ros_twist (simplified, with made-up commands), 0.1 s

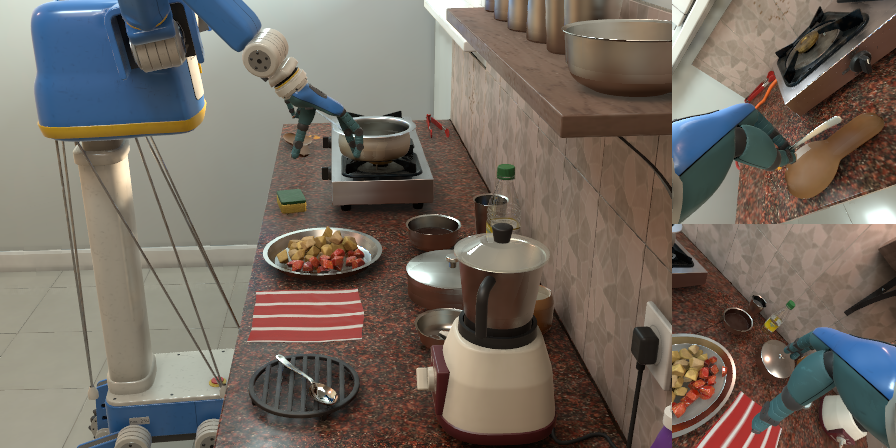R 401 -459 290, 0 0 -100, 100 0 0, 96, tips 15 -12 123, 21 106 124, 4 106 125. L 389 597 104, -1 5 -100, -99 -10 1, 0, tips 14 -41 125, 17 -50 125, 6 -44 68. Base. Camera 289 -1960 736, 8 93 -37, 100 -10 -3

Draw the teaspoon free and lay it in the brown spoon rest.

right_twist: {linear: {x: 0.000, y: 0.000, z: 0.000}, angular: {x: 0.00, y: 0.00, z: 0.00}}
right_gripper: {position: 0.096}
right_thumb: {thumb_x: 0.000, thumb_y: 0.000, thumb_z: 0.000}
right_index: {index_x: 0.000, index_y: 0.000, index_z: 0.000}
right_middle: {middle_x: 0.000, middle_y: 0.000, middle_z: 0.000}
left_twist: {linear: {x: 0.000, y: 0.000, z: 0.000}, angular: {x: 0.00, y: 0.00, z: 0.00}}
left_gripper: {position: 0.000}
left_thumb: {thumb_x: 0.000, thumb_y: 0.000, thumb_z: 0.000}
left_index: {index_x: 0.000, index_y: 0.000, index_z: 0.000}
left_middle: {middle_x: 0.000, middle_y: 0.000, middle_z: 0.000}
cmd_vel: {linear: {x: 0.005, y: 0.018}, angular: {z: 0.00}}
